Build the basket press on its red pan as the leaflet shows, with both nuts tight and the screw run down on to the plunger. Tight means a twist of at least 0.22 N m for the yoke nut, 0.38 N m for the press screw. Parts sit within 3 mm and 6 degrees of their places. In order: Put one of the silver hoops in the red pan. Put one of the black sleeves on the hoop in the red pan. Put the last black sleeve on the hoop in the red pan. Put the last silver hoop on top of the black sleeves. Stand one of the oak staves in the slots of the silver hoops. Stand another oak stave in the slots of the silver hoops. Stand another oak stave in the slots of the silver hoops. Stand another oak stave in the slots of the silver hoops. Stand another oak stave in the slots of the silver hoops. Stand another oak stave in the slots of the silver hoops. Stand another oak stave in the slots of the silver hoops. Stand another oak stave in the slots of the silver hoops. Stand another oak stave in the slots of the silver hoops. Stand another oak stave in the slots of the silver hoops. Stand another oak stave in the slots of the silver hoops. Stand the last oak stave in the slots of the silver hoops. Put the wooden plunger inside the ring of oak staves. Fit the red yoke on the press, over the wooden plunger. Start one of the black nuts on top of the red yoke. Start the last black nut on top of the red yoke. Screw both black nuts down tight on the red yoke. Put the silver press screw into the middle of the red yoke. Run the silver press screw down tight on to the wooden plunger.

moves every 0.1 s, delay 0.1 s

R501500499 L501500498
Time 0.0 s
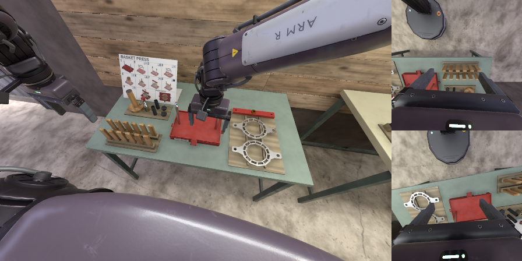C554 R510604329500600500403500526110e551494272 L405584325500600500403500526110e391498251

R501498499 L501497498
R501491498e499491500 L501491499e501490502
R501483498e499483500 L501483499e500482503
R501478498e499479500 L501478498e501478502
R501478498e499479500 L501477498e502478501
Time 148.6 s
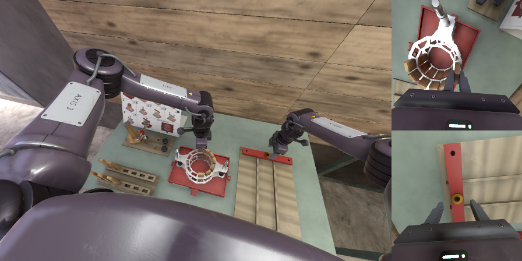C554 R603676338500600500474500403066e603567275 L505657335501600501500499600011e441549325

L499515499
L499510499
L499505499
L499503498
hold
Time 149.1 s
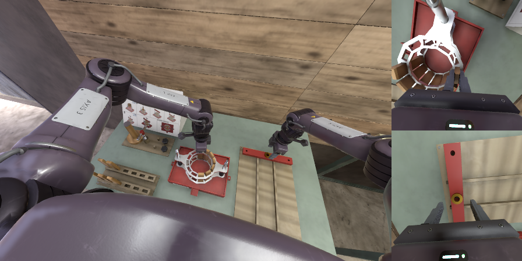C554 R603677338500600500474500403066e602567275 L505665335501600501500499600011e443554325

hold
L499501499500501500519
hold
hold
hold
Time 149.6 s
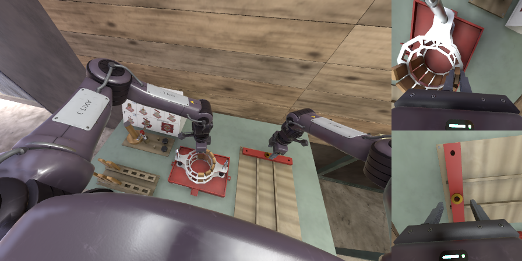C554 R603677338500600500474500403066e602567275 L505665335501600501501499600020e443554325

L499500499
hold
L499497499
L499491499
L499482499
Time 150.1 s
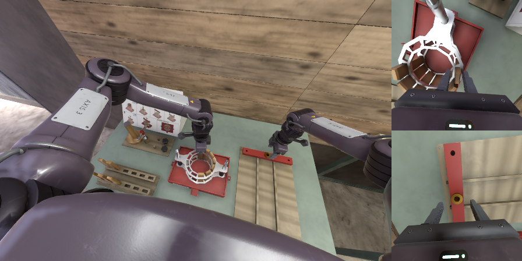C554 R603677338500600500474500403066e602567275 L505664335501600501501499600030e443554325

L498471499
L490464496
L477464492500501500500
L466468488499502500500e465477493
L459474486499503500500e460479489
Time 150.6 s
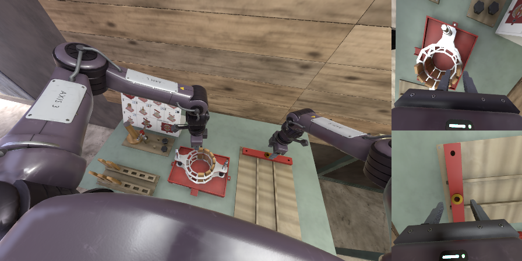C554 R603677338499600500474500403066e602567275 L498647333501600501502499600030e434545324

L455479484500504500500
L453483484500504501500
L452488484500503501500
L451494483500503501500
L450499482499503500500e454502469
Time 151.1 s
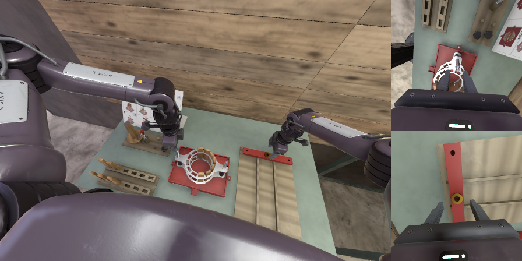C554 R603676338500600500474500403066e603567275 L473636325501600501508499600030e409537315

L450505483499503500500e458506466
L451510484500503501500e461511464
L452514483500504501500
L453514483500504500500
L453514482500503500500
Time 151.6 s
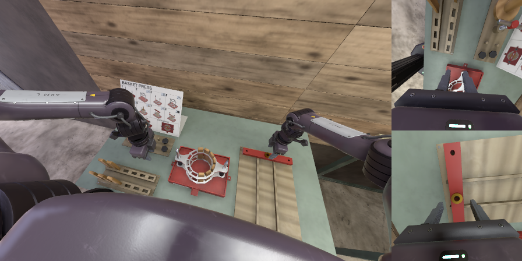C554 R603677339500600500474500403066e603567275 L446641316501600500515500599030e384543294

L452514483500503501500
Re498501502 L452515483500503501500e481517444
L452515483500503501500e486508446
L451514483500503501500e492499451
L453513484500503500500e497497456
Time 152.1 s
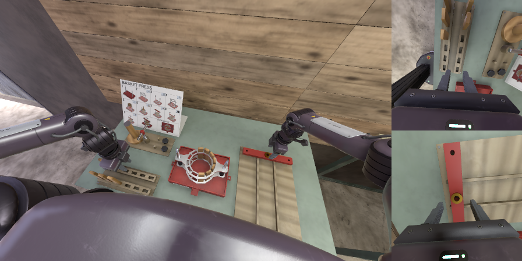C554 R603676339500600500474500403066e603567275 L420648307500600500520500598030e371553262

L455513484500503501500e499498461
L462513487501503501500e501500469
L471514489500503500500
L481513492500502500500
L491511496
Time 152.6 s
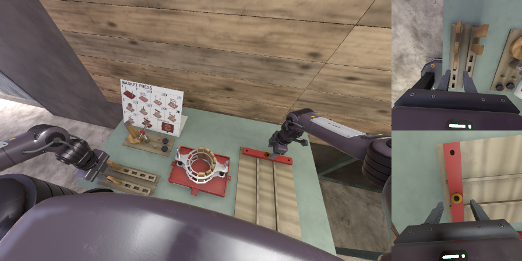C554 R603676339500600500474500403066e603567276 L399655301500600500526500597030e371552242

L497508498
hold
hold
L501500499
hold
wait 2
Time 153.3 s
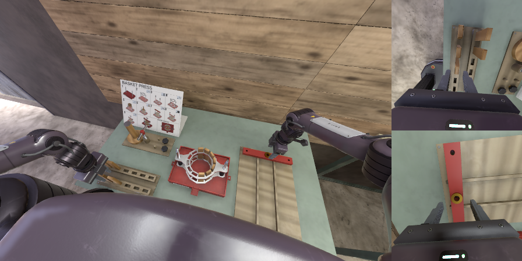C554 R603676339500600500474500403066e603567276 L397658300500600500526500597030e371552242

hold
L502500499
L503500499
hold
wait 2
L501508498
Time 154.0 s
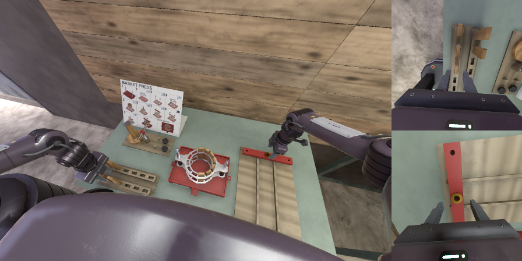C554 R603676339500600500474500403066e603567276 L398658301500600500526500597030e371552242

L502515498
L501522499
L500527500e499497525
L500523499e499495523
L501514498e500497515
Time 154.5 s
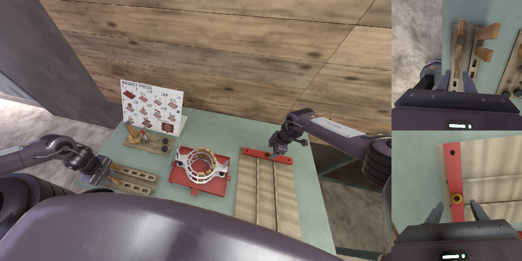C554 R603676339500600500474500403066e603567276 L398667301500600500526500597030e370551249

L501506499
hold
hold
hold
L500501499500500500470
